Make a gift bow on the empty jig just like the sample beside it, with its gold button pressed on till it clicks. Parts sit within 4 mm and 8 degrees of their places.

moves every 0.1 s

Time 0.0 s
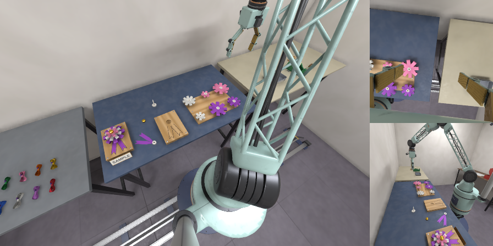C557 R599613462500600500590500544176e573470362

hold
B500502500
B500508502
B500516504
B499525505
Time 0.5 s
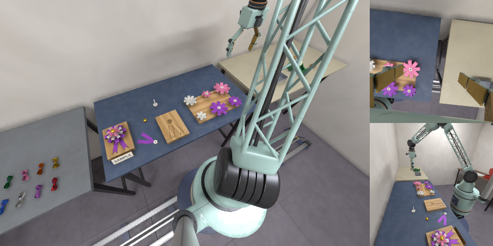C557 R599613462500600500590500544176e573470362

B499533507
B499540508
B499546510
B500553511
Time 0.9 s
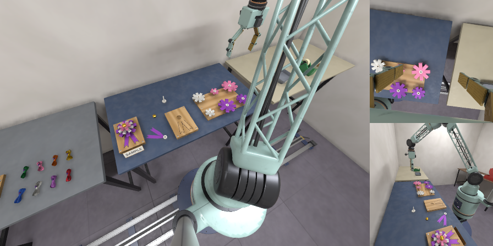C557 R599613462500600500590500544176e573470363

B501558512
B501563513
B501566514
B501570515
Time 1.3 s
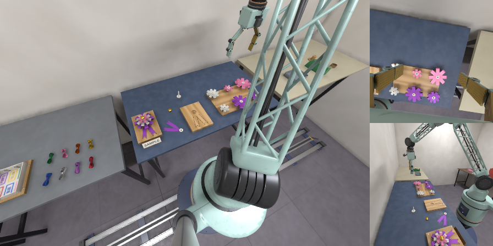C557 R599613462500600500590500544176e573470362

B502571516
B504571515
B505571515
B505569515
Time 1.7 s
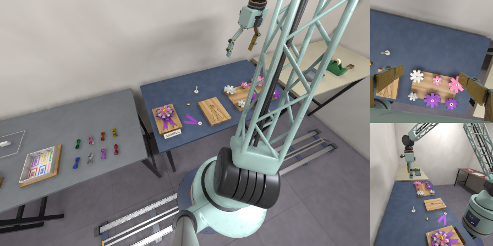C557 R599613462500600500590500544176e569470361

B505567515
B506564514
B506560512
B506555511
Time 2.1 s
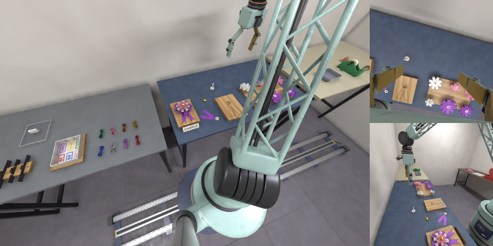C557 R599613462501600500590500544176e573470362

B506549511
B506542509
B505535508
B504528506
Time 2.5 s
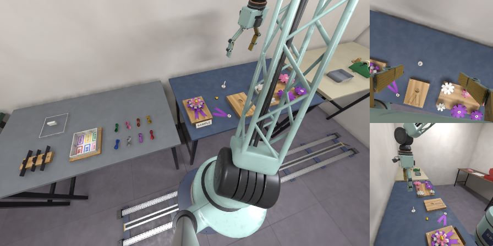C557 R599613462501600500590499544176e573470362

B503520504
B502511502
hold
hold
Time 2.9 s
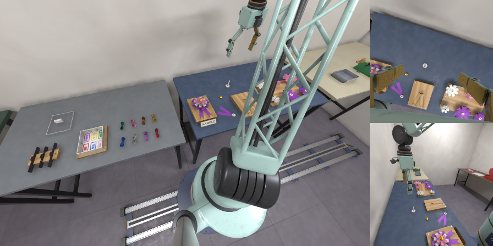C557 R599613462501600500590499544176e573470362

hold
hold
hold
R499509496500503500479
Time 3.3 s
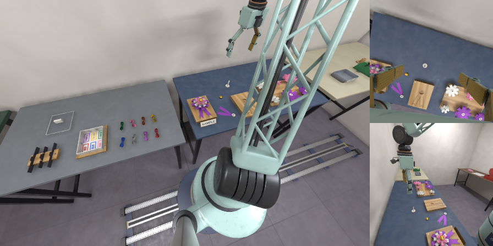C557 R599613462500600500590500544176e573470362

R497519492500507500460
R494533487500512500460
R492542483500516500460
R492549481500517500460
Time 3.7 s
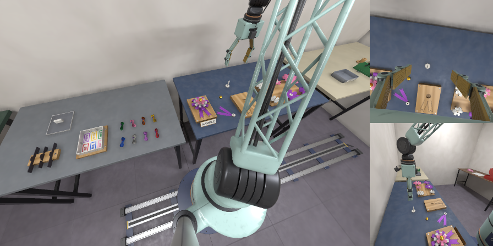C557 R597625457500600500596500529136e573472364

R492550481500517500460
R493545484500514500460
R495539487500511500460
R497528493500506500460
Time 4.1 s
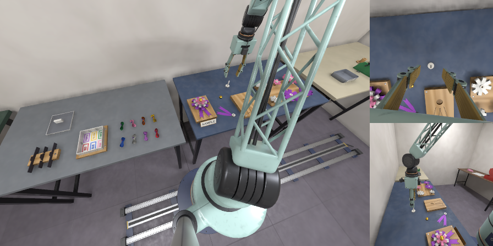C557 R594644450500600500600500509078e573476369

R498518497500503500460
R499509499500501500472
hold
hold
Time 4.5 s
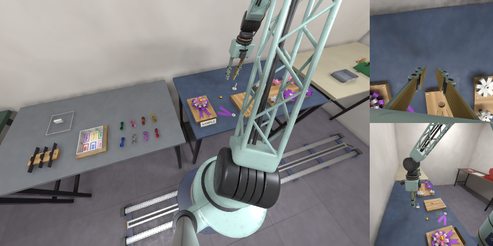C557 R594649449500600500600500506036e574478372

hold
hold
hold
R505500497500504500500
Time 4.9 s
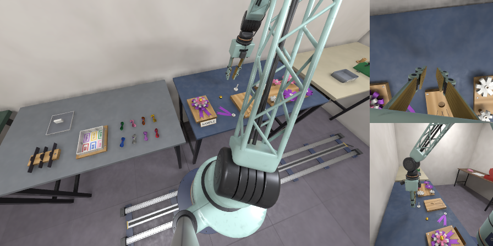C557 R594649449500600500600500506036e574478371

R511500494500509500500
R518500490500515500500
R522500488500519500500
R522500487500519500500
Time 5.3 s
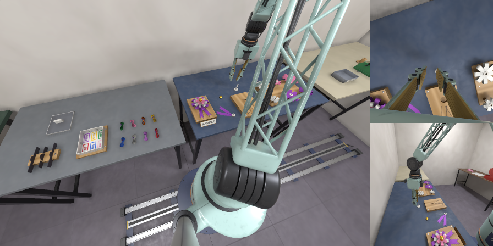C557 R601649445500600500599500484036e578477370

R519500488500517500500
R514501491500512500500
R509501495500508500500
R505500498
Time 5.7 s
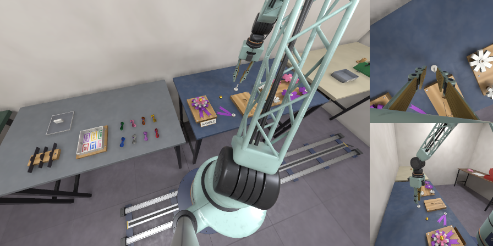C557 R606649442499600500595501468036e582476367

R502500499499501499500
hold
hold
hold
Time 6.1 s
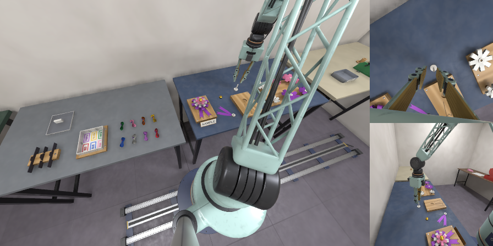C557 R607649442500600500595500468036e582476368

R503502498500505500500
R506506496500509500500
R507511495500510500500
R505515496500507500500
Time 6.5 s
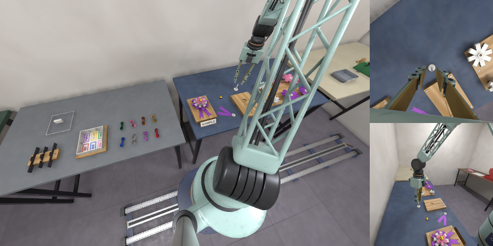C557 R609652440500600500591500457036e583477368

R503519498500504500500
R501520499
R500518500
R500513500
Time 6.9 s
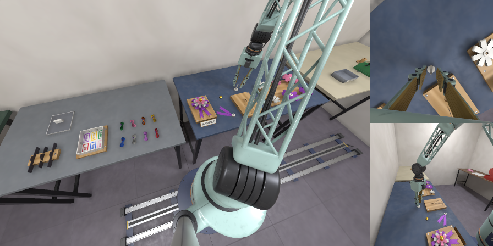C557 R609660440500600499590500456036e585482372

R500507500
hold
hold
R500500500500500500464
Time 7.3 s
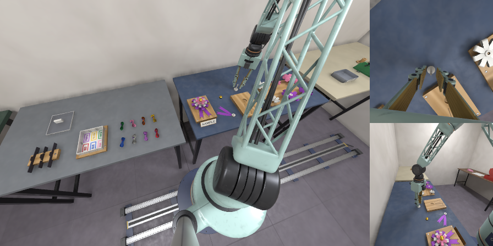C557 R609661440500600500590500456036e585482373

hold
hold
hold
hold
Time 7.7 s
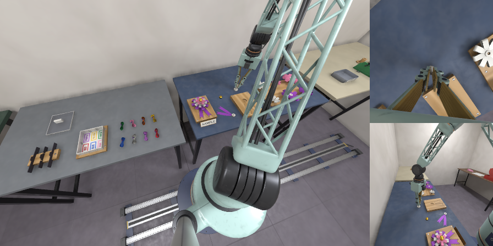C557 R609661440500600500590500456007e585483373

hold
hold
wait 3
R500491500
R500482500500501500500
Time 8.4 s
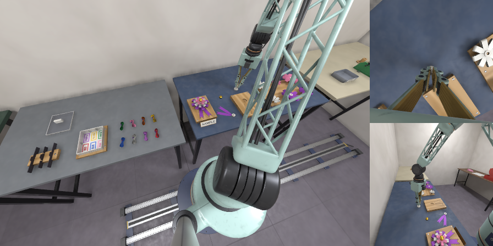C557 R609659440500600500590500456006e585482372

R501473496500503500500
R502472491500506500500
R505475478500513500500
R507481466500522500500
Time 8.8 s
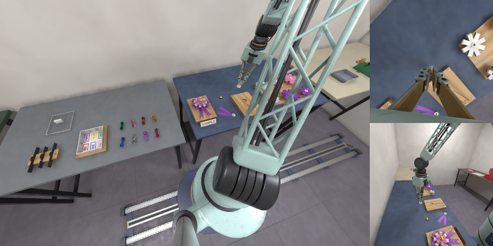C557 R611648434500600501583500444006e584474364

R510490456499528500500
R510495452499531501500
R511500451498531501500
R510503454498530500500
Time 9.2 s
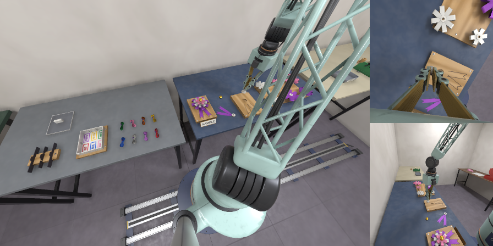C557 R614646417500600502556502417006e586466353

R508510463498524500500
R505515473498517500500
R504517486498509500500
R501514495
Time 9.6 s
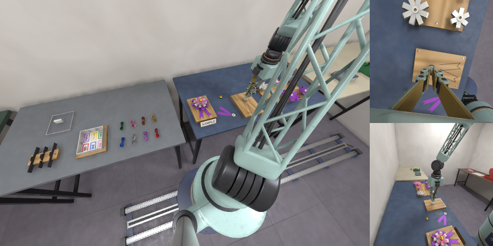C557 R617652405499600501531501405006e590466350

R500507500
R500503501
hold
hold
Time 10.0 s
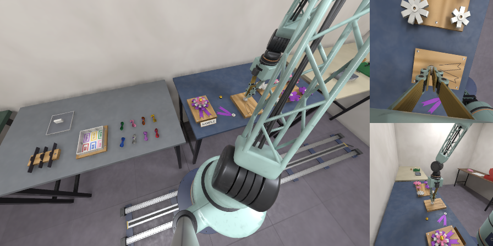C557 R617654405500600500532500405006e591467352

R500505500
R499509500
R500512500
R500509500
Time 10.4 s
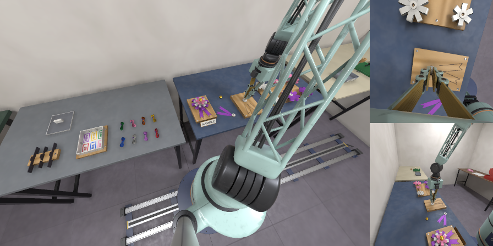C557 R617657405500600500532500405006e592469354

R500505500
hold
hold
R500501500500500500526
